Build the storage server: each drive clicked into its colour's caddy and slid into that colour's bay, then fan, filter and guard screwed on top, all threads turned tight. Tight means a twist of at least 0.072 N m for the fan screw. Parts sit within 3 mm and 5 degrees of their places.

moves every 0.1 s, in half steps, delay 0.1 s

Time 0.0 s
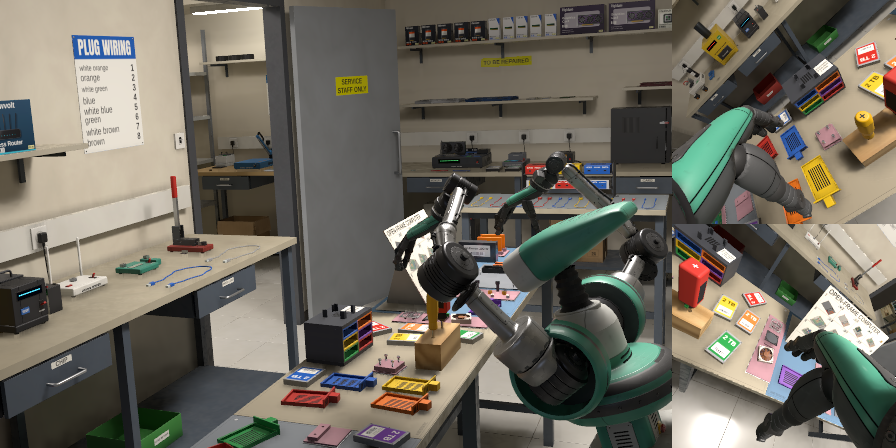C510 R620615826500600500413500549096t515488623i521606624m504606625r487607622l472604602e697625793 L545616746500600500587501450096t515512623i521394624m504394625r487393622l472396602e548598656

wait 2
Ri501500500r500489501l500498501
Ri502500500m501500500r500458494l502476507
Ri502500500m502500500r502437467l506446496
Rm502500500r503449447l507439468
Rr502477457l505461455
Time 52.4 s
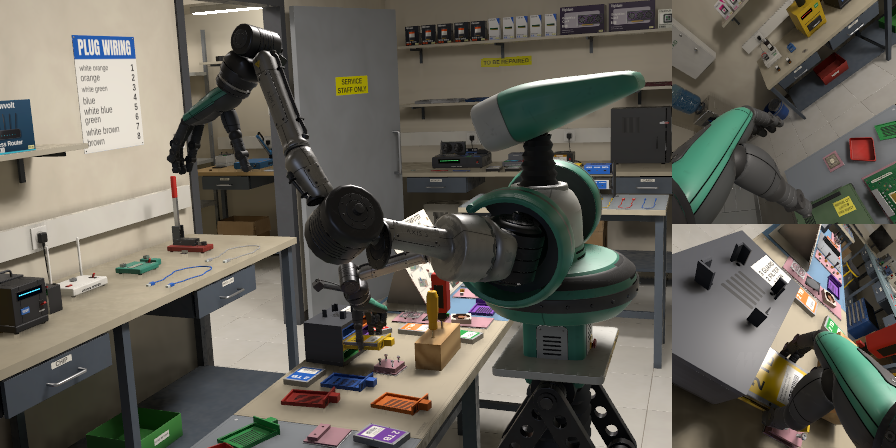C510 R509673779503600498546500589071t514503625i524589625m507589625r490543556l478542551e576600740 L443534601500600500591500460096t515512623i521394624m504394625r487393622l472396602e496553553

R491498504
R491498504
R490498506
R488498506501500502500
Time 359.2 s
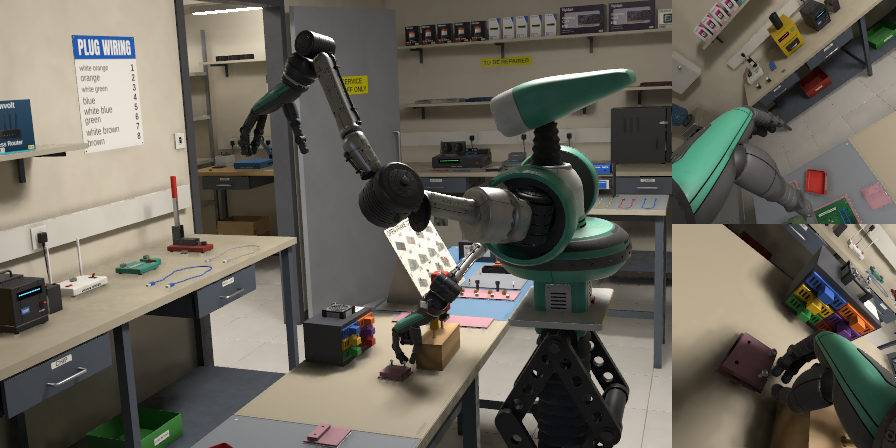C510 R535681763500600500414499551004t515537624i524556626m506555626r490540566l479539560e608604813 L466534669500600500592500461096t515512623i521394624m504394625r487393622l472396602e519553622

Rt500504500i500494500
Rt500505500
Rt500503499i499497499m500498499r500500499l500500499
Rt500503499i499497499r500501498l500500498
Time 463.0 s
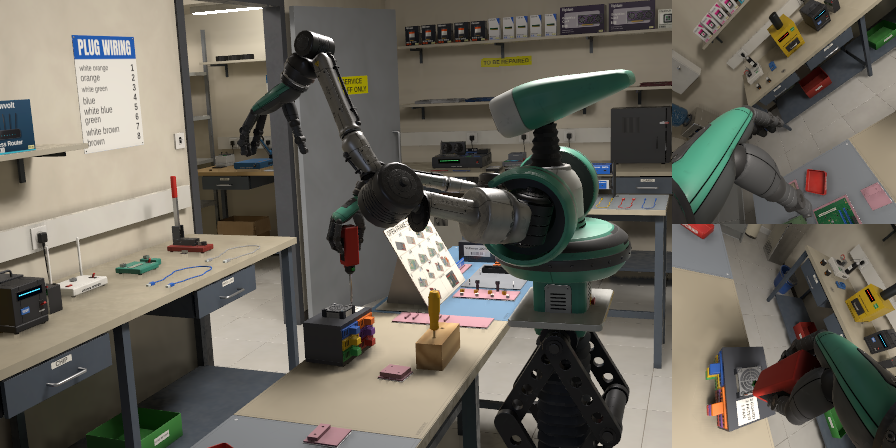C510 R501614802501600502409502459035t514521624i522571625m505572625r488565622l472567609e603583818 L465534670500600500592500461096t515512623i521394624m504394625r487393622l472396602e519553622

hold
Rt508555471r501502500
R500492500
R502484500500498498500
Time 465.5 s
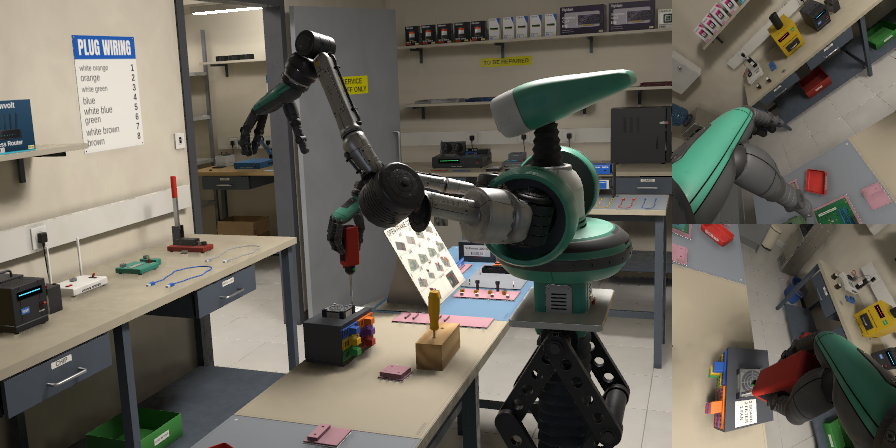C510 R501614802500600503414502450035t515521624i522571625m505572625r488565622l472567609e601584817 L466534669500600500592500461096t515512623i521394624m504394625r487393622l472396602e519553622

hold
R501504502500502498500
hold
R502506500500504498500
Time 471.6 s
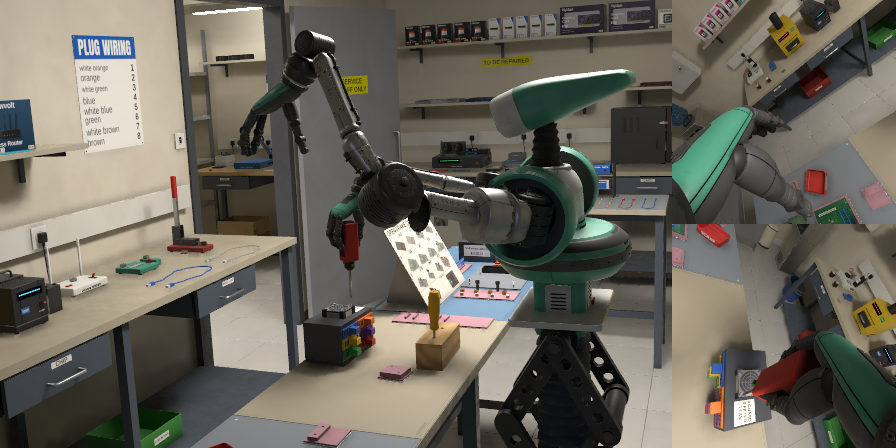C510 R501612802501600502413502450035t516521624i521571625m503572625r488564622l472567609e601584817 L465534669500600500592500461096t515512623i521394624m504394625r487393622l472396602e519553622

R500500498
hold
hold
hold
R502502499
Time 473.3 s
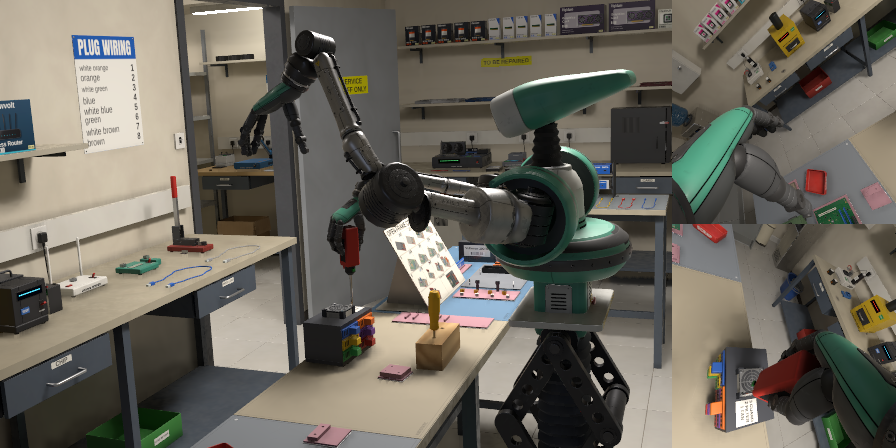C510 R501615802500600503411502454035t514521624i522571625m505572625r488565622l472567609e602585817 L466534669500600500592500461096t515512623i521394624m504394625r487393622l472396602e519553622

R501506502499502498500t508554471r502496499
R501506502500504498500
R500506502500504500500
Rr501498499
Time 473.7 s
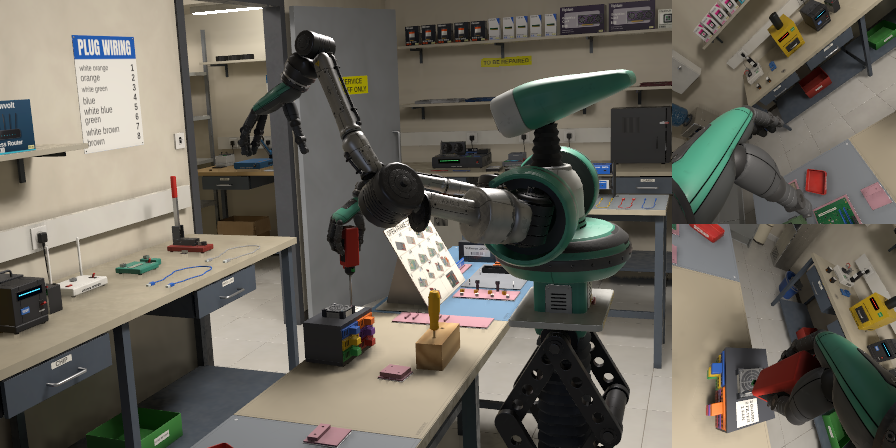C510 R501615802500600503411501455035t515521624i522571625m505572625r489564622l472567609e602585818 L465534669500600500592500461096t515512623i521394624m504394625r487393622l472396602e519553622

R501506502500502498500
hold
R502506500500502498500r501496499
R502506500500504498500
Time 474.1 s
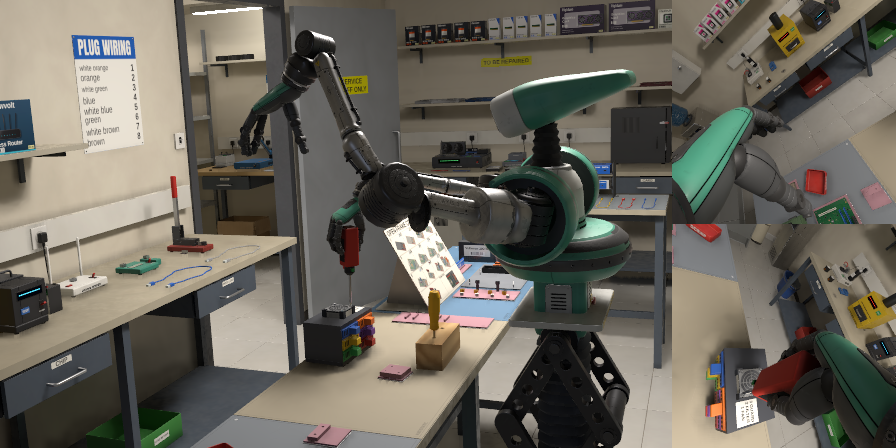C510 R501615802500600502410501456035t515521624i522571625m505572625r488564622l472567609e603585818 L466534669500600500592500461096t515512623i521394624m504394625r487393622l472396602e519553622

hold
Rt508555471r501498499
R502504500500502498500
hold
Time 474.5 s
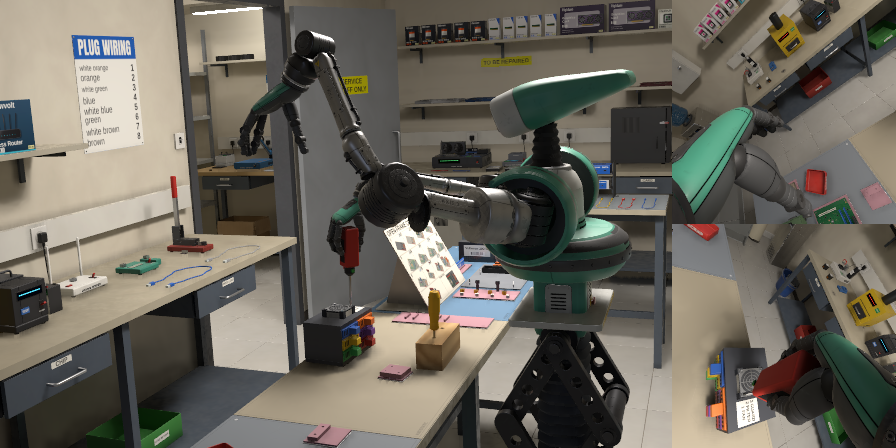C510 R501615802500600503409501458035t516521624i522571625m505572625r488564621l472567609e603585818 L465534669500600500592500461096t515512623i521394624m504394625r487393622l472396602e519553622

R502504500500504500500r501496499
hold
R501506502500502498500
R500504502500502498500r501499500
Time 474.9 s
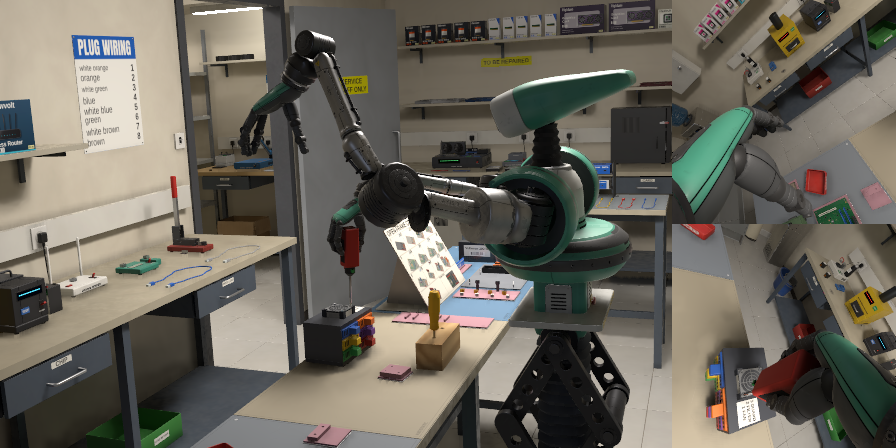C510 R501616802500600502409501460035t516521624i522571625m505572625r488563621l472567609e603585818 L466534669500600500592500461096t515512623i521394624m504394625r487393622l472396602e519553622

R500504500502504499500
hold
R501504502500502498500
R501504502
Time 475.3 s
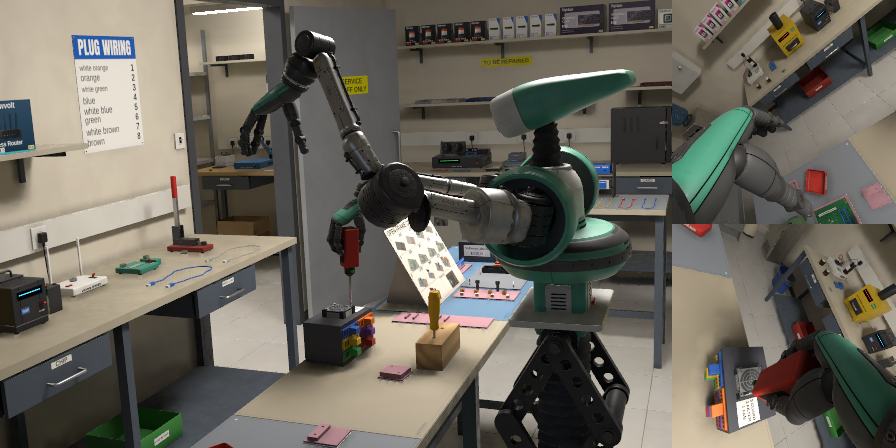C510 R501616802500600503408501461035t515521624i522571625m505572625r488564622l472567609e603585818 L466534669500600500592500461096t515512623i521394624m504394625r487393622l472396602e519553622

R501504502500504500500
hold
R501504502500504498500
hold
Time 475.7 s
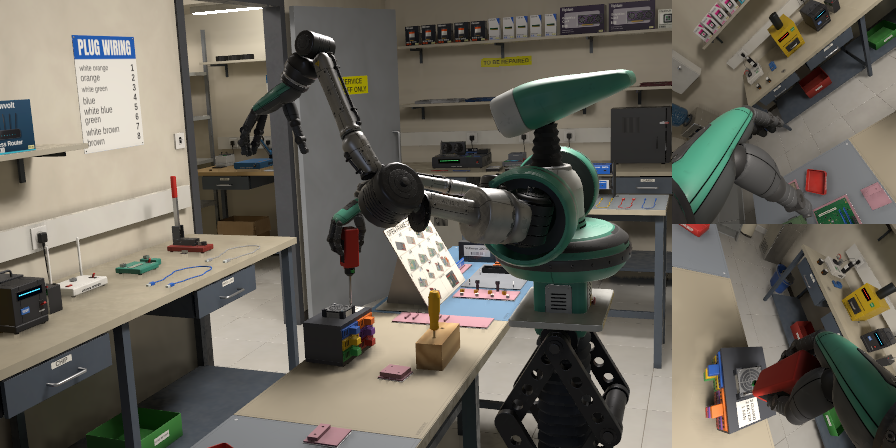C510 R501616802500600503407501462035t515521624i522571625m505572625r488564622l472567609e604585818 L466534669500600500592500461096t515512623i521394624m504394625r487393622l472396602e519553622

R501504502500504498500
hold
hold
hold
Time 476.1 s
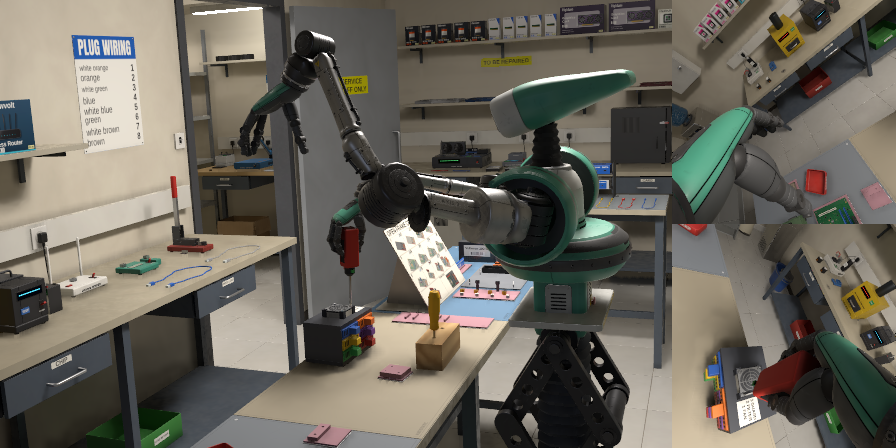C510 R501616802500600503407501463035t514521624i522571625m505572625r488565622l472567609e604585818 L465534669500600500592500461096t515512623i521394624m504394625r487393622l472396602e519553622

R501506502500504498500
Rt510555470r501497499
R501504502
R500498500500500500500
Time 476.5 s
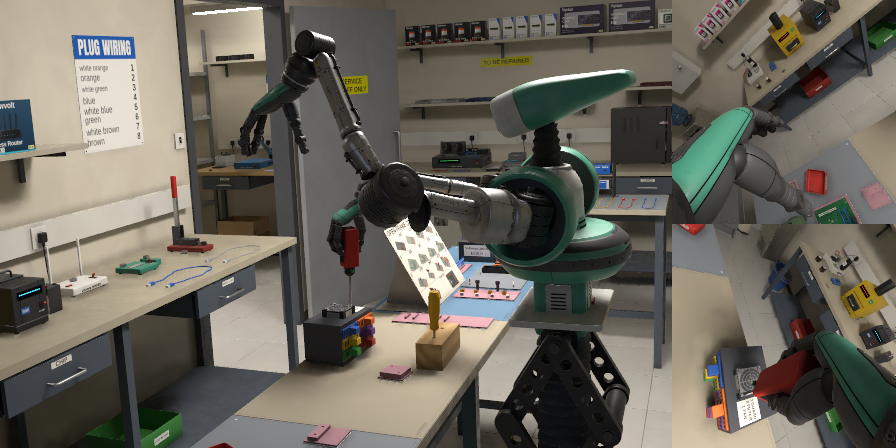C510 R501616802500600503407501464035t514521624i522571625m505572625r488565622l472567609e604585818 L466534669500600500592500461096t515512623i521394624m504394625r487393622l472396602e519553622

Rt511555470r501496498
hold
Rr501495498
hold
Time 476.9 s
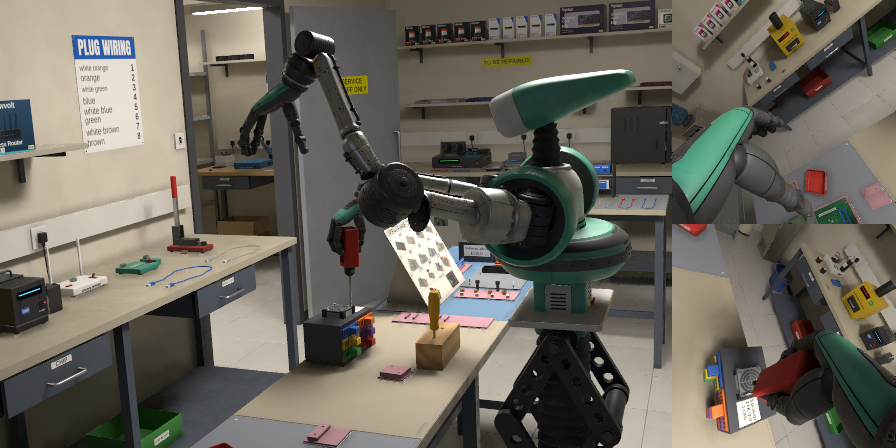C510 R501616802500600503407501463036t515521624i522571625m505572625r488564621l472567609e604585818 L465534670500600500592500461096t515512623i521394624m504394625r487393622l472396602e519553622

hold
R502496500500490500500
R502496500500478500500
R502494499500474500500
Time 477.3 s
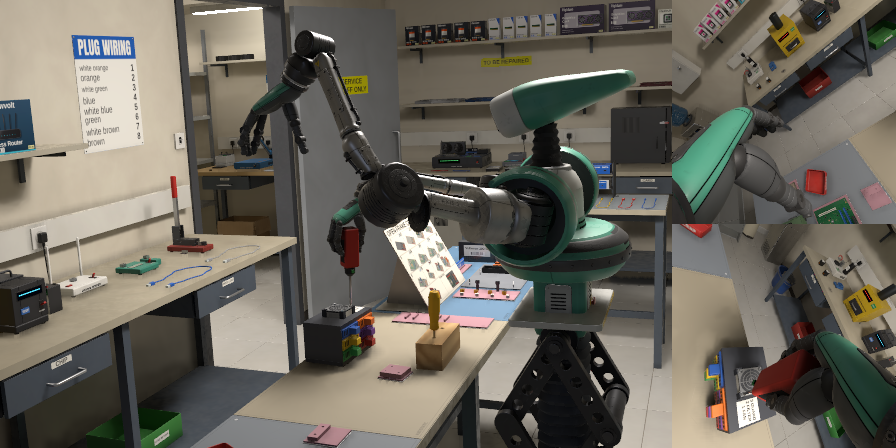C510 R501616802500600503410501456035t518521625i522571625m505571625r488562621l472567609e603585818 L465534669500600500592500461096t515512623i521394624m504394625r487393622l472396602e519553622

R502492499500476500500r501499500
R500492498500484500500t505555470r501501501
Rt504555470r501503501
Rr501506501
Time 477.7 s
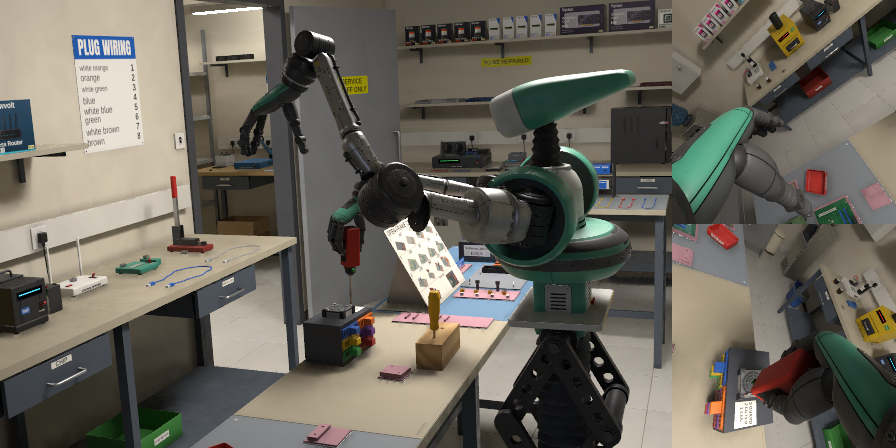C510 R501615802499600503416501446035t520521625i521571625m505571625r489562621l472567609e601585817 L465534670500600500592500461096t515512623i521394624m504394625r487393622l472396602e519553622

hold
R502494500t503555470m500481492r501503501
R502480500r501499500
R502464499500498500500
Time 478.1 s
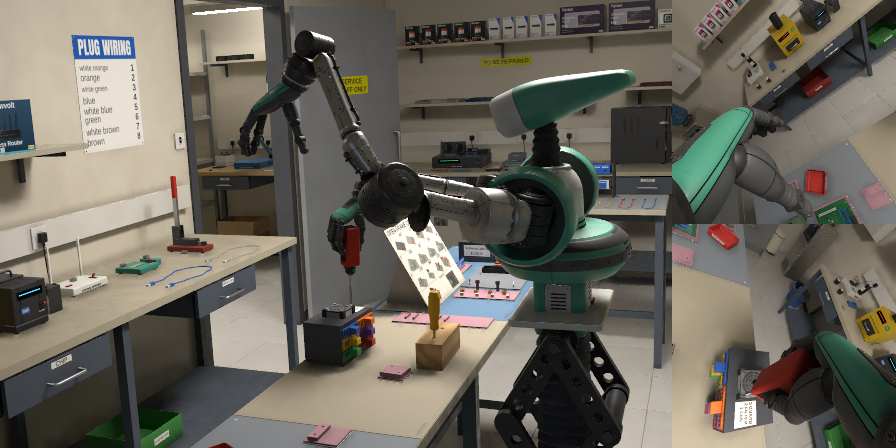C510 R501614802499600503416501446035t519521624i522571625m505571625r489563621l472567609e601585817 L465534670500600500592500461096t515512623i521394624m504394625r487393622l472396602e519553622

R511448496500492500500r501502500
R528442494500486500500
R561456492500480500500
R595480489498476500500t504555471r501499500
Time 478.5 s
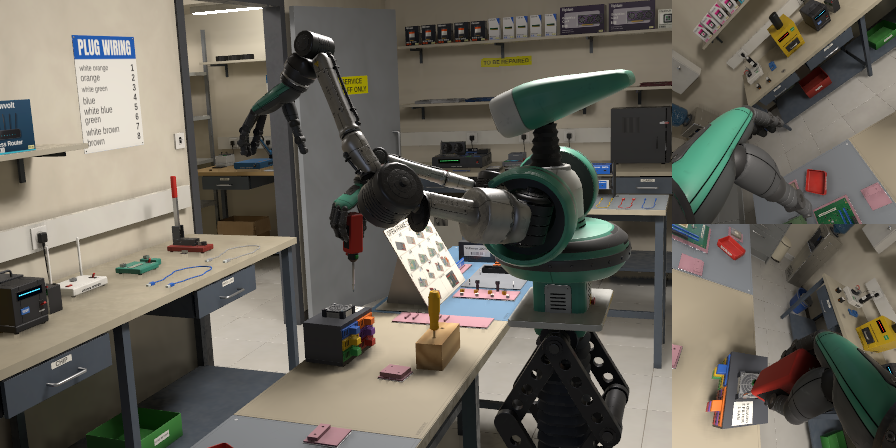C510 R507604801499600503421501438035t518521624i522571625m505571625r489563621l472567609e604582819 L465534669500600500592500461096t515512623i521394624m504394625r487393622l472396602e519553622

R614494487499474498500e593498524
R620498487499474498500e602490520
R619504484499472498500t503555470r501502501e602486513
R615516484499472498500e599484507
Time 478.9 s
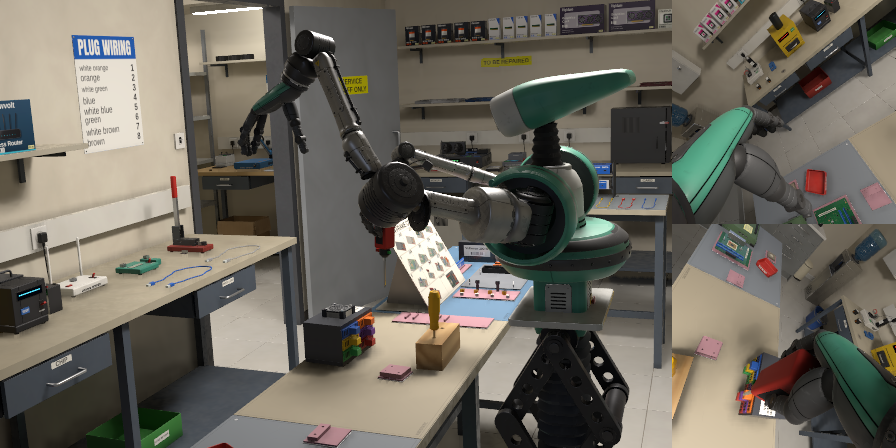C510 R531604799499600502434501425035t518521624i522571625m505571625r489563622l472567609e624580823 L466534670500600500592500461096t515512623i521394624m504394625r487393622l472396602e519553622

R606538486499472498500r501504501e595480499
R595556487497472497500
R580564490497474497500r501501500
R565566493499478498500t507554471r501498499
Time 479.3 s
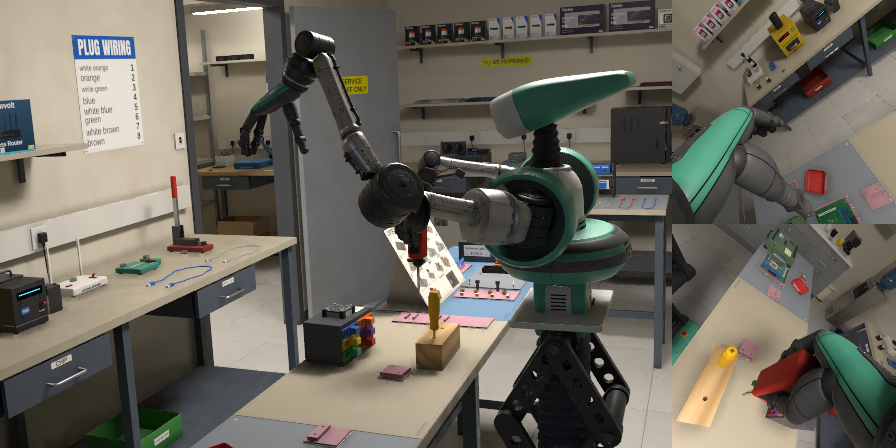C510 R551614796499600501450500413035t515522624i522571625m505572625r488565622l472567609e643576822 L466534669500600500592500461096t515512623i521394624m504394625r487393622l472396602e519553622

R551558493499482498500r501497499
R540550495499486498500
R532538495500488498500r501496499
R523528497500492500500
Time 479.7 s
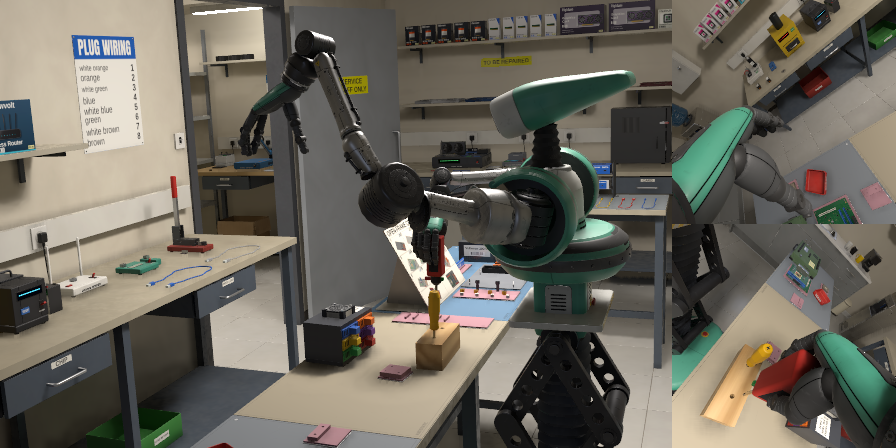C510 R560625795500600500460500408035t516521624i522571625m505572625r488564622l472567609e650573820 L465534670500600500592500461096t515512623i521394624m504394625r487393622l472396602e519553622

R513514499500496500500r501498499
hold
hold
R500498498r501497499
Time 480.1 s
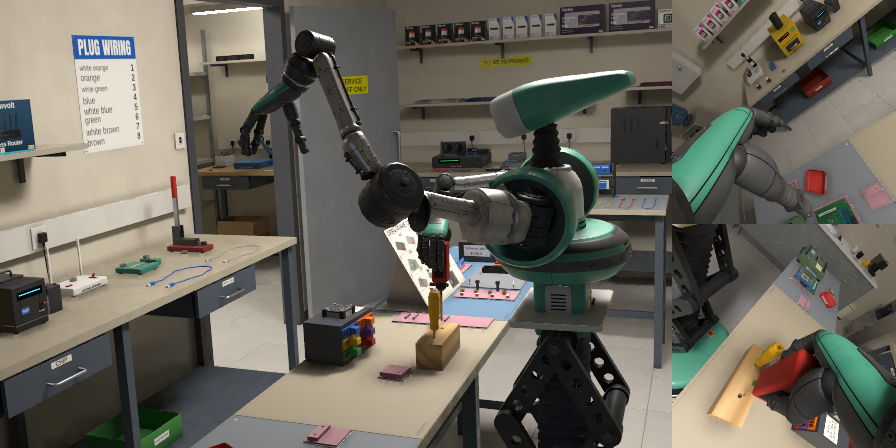C510 R562627795500600500462500407035t516521624i522571625m505572625r488564621l472567609e651573820 L465534670500600500592500461096t515512623i521394624m504394625r487393622l472396602e519553622

hold
R504508501497500503500
R506516501496500509500
R508518502495500511500
R506512501
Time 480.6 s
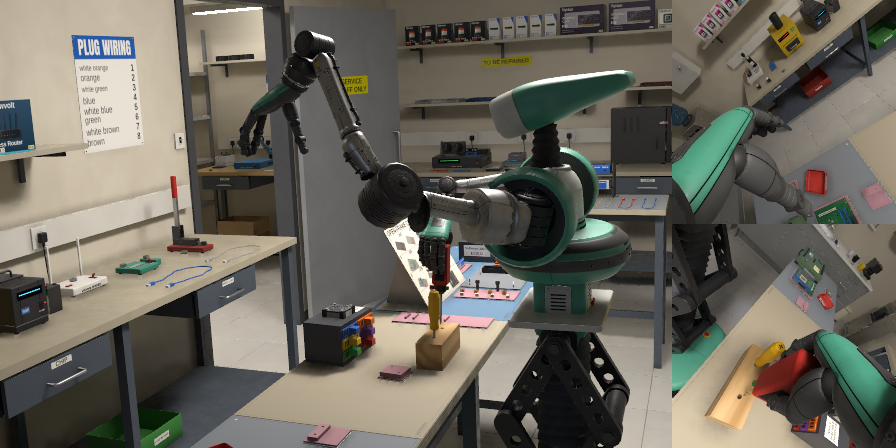C510 R562630795495600498462496407035t516521624i522571625m505572625r488564621l472567609e653571819 L465534670500600500592500461096t515512623i521394624m504394625r487393622l472396602e519553622

R504506501499500504500
hold
hold
hold
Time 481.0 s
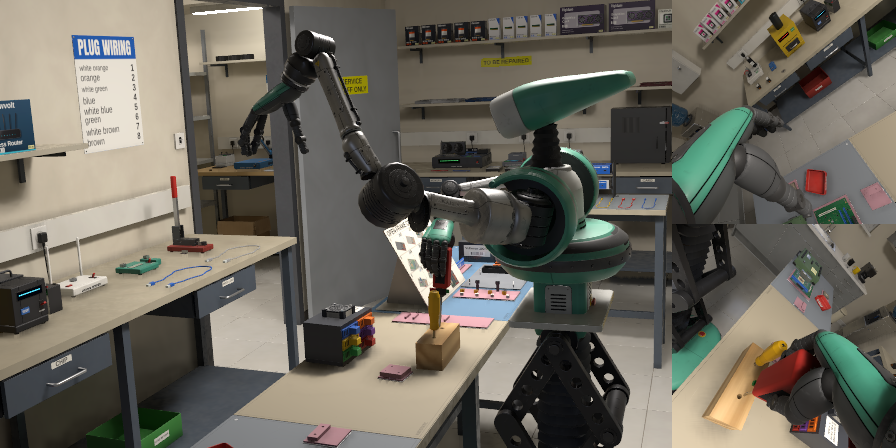C510 R563631795493600497462495408035t516521624i522571625m505572625r488564621l472567609e654570819 L465534669500600500592500461096t515512623i521394624m504394625r487393622l472396602e519553622

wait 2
R500500500
R500504500
R500506500
R500506498
R500498500
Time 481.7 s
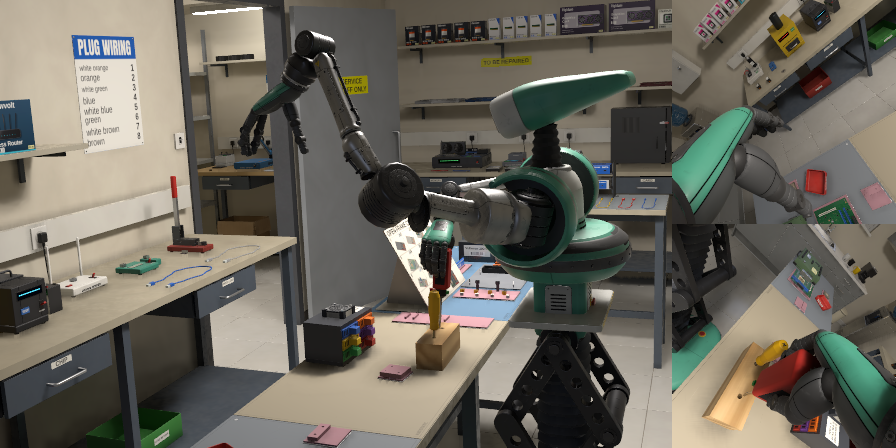C510 R563632795493600497462495408035t516521624i522571625m505572625r488564621l472567609e654571819 L465534669500600500592500461096t515512623i521394624m504394625r487393622l472396602e519553622

hold
R500498500
hold
hold
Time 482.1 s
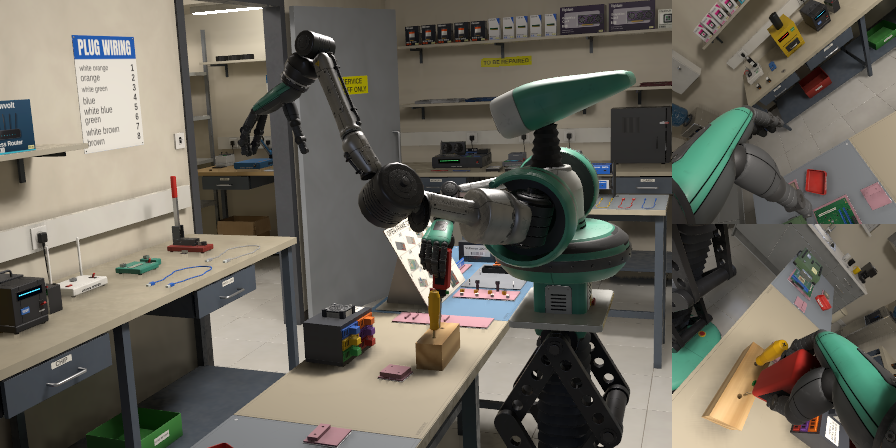C510 R563632795493600497462495408035t516521624i522571625m505572625r488564621l472567609e654571819 L465534670500600500592500461096t515512623i521394624m504394625r487393622l472396602e519553622

hold
R500488500498498500500
R500480500
R500478500
R500480500500500502500
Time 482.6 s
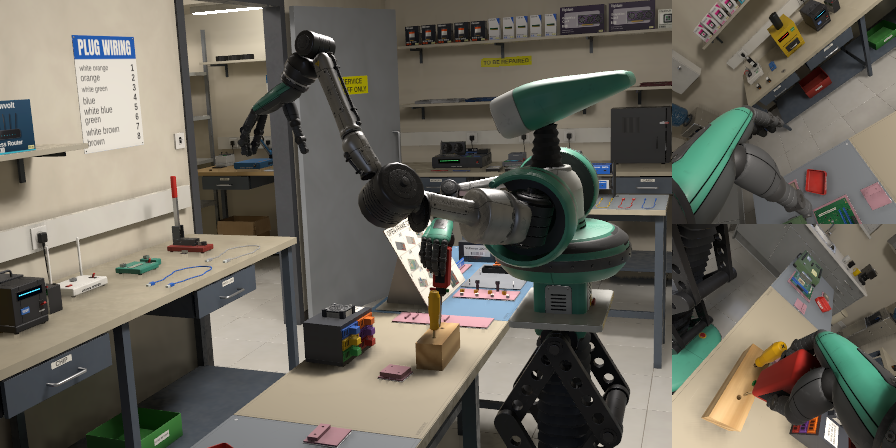C510 R563630795494600496463494407035t516521624i522571625m505572625r488564621l472567609e654570819 L465534670500600500592500461096t515512623i521394624m504394625r487393622l472396602e519553622

hold
hold
hold
hold
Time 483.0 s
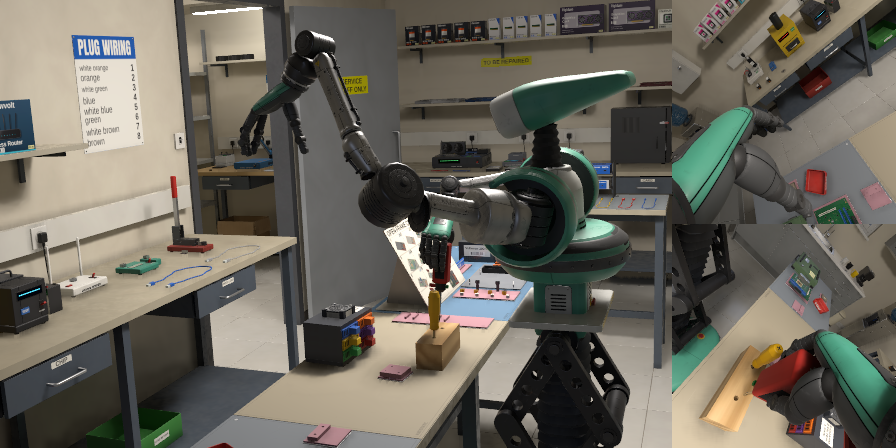C510 R563628795493600496463494407035t516521624i522571625m505572625r488564621l472567609e654570819 L466534669500600500592500461096t515512623i521394624m504394625r487393622l472396602e519553622

R500504500501500496500
R500510502502500492500t508555471
R498510501504500491500
R498506501504500493500
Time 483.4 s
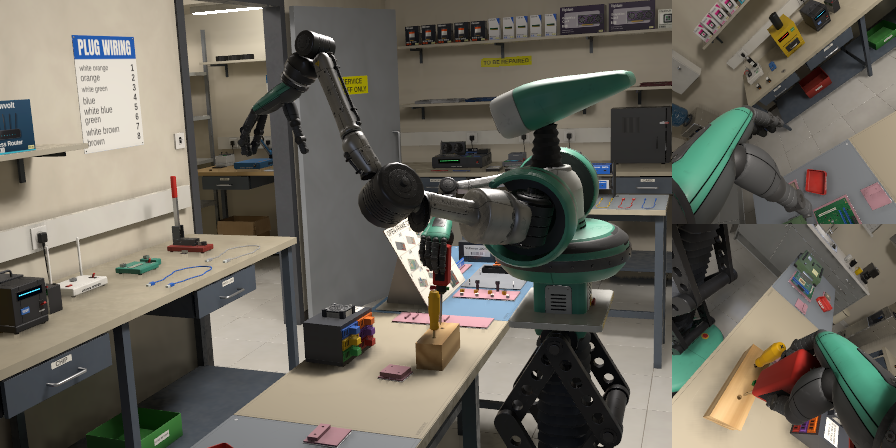C510 R563630795497600498463497407035t517521624i522571625m505572625r488563621l472567609e652572820 L466534670500600500592500461096t515512623i521394624m504394625r487393622l472396602e519553622

hold
Rr501499500
R502498500
hold
